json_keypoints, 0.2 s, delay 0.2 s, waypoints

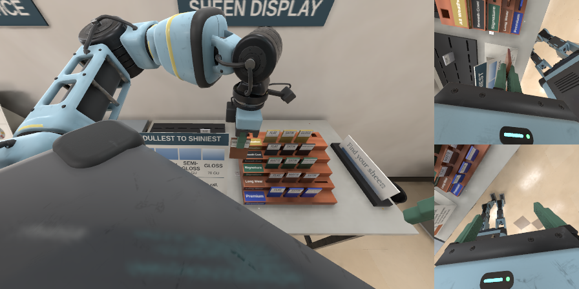R 317 -235 345, 0 0 -100, 1 -100 0, 110. L 345 141 304, -1 2 -100, -87 -49 0, 5. Base. Head 33 47. Camera 84 44 588, 57 37 -73, 55 -83 0
{"right": {"points": [316.9, -235.2, 464.5, 316.4, -169.8, 344.7, 317.5, -299.8, 344.3]}, "left": {"points": [346.2, 139.2, 423.7, 334.3, 134.9, 303.7, 356.3, 147.4, 303.7]}, "base": [0.0, 0.0, 0.000], "head": [0.585, 0.823]}

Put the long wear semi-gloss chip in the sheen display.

{"right": {"points": [316.6, -235.4, 463.5, 316.0, -169.9, 343.8, 317.2, -299.9, 343.2]}, "left": {"points": [346.6, 139.9, 423.3, 337.1, 136.6, 303.3, 354.5, 146.6, 303.3]}, "base": [38.9, -57.7, 0.012]}
